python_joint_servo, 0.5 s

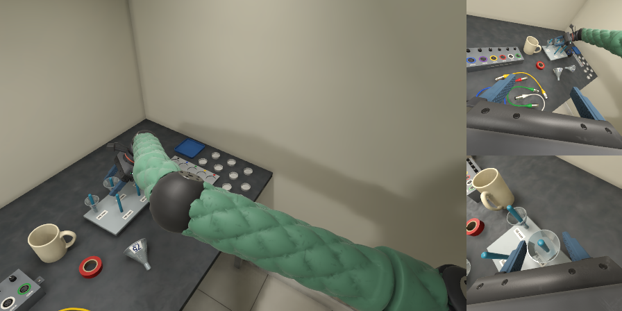R joints 103 -7 126 67 -72 -80 65, 1031 -419 79, 45 55 -71, 78 -63 0, 71. L joints 48 33 -23 117 -105 79 14, 774 119 289, 42 -75 -52, -74 -61 29, 110. Torso joints 573. Camera 431 100 837, 21 -74 -64, -94 -34 8
right.servo_j([1.805, -0.126, 2.196, 1.169, -1.263, -1.389, 1.135])
right.gripper.move(0.071)
left.servo_j([0.846, 0.580, -0.395, 2.038, -1.835, 1.379, 0.242])
left.gripper.move(0.110)
torso.move(0.573)

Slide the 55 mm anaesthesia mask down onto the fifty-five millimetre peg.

right.servo_j([1.804, -0.126, 2.195, 1.167, -1.262, -1.387, 1.135])
right.gripper.move(0.050)
